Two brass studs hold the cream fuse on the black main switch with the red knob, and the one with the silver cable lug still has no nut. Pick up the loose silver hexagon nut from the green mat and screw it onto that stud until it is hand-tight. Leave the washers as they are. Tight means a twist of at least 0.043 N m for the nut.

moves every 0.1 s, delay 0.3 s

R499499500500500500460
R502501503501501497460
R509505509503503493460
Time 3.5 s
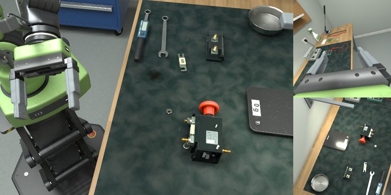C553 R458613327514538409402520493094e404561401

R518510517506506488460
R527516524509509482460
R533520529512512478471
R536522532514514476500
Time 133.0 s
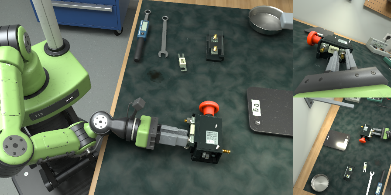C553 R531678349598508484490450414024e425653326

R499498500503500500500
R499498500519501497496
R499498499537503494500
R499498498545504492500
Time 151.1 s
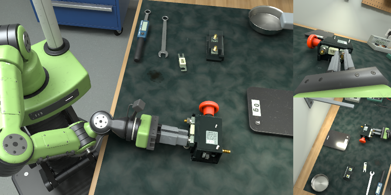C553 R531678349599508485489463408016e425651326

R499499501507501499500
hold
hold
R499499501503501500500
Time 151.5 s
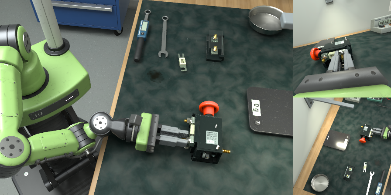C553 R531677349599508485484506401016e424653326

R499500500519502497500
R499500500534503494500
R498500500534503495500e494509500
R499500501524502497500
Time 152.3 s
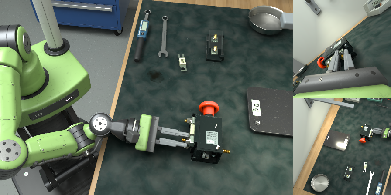C553 R531678348599508485483550415017e421656326

hold
R499499502500500500510
R499499502500500500508
hold
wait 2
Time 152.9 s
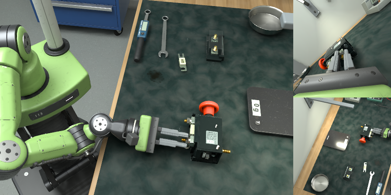C553 R531678348599507485483553417017e421657326

hold
R499498500497500501500
R499498501481499503500
R499498502464497506500
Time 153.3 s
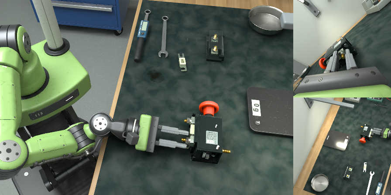C553 R531678348599508485483553417025e421657326

R499499502456496508500
R500498502454496508500
R500499502454497507500
R499499502457497507500
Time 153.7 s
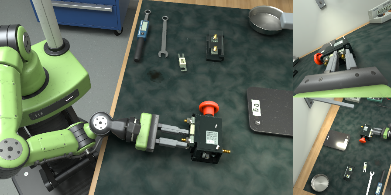C553 R531678349599508485484519403025e422655326

R499499502473498505500
R499498501490499501500
hold
hold
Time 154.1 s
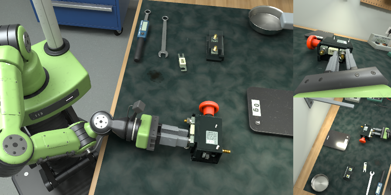C553 R531678349598508484489456411025e425652326

R499499501500500500490
hold
hold
hold
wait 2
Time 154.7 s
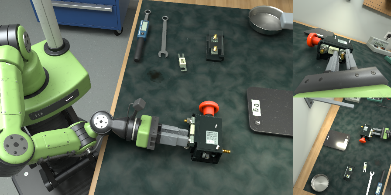C553 R531678349598508484490453412025e426652326

R499498500504500499500
R499498499523502496496
R498498499544503493500
R498499498553504491500
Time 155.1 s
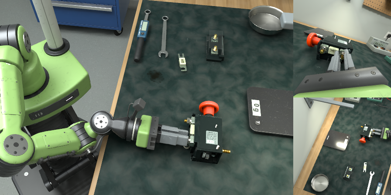C553 R531678349598508484490454412017e426652326

R498499498552505491500
R498499500533503494500
R499499501
R499499501502500500500
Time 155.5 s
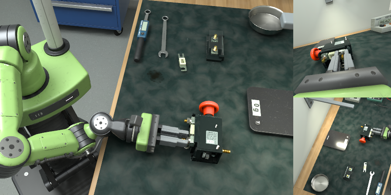C553 R531678348599508485484514402017e424653326

hold
hold
R499499501500500500510
R499499501500500500507
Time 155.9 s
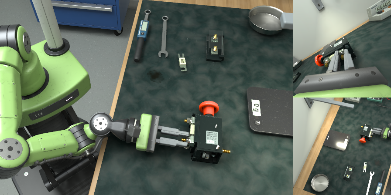C553 R531678348599508485483534408017e423655326

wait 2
R499498501497500501500
R499498501481499503500
R499498502464497506500
R499499502455497508500
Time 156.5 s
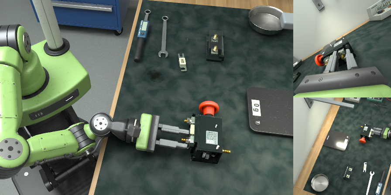C553 R531678348599508485483534408027e423655326

R499499503454497508500e505497501
R499500502454496508500
R499499502457496507500
R499499501473498504500
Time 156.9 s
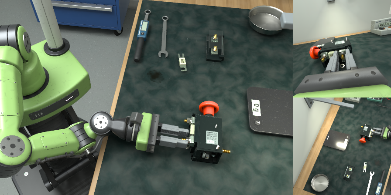C553 R531678349598508485485490402024e425652326

R499499501490499501500
hold
hold
hold
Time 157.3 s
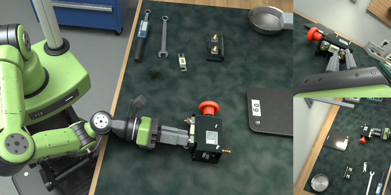C553 R531678350598508484493437423024e426651326

hold
R499499501500500500476
hold
hold
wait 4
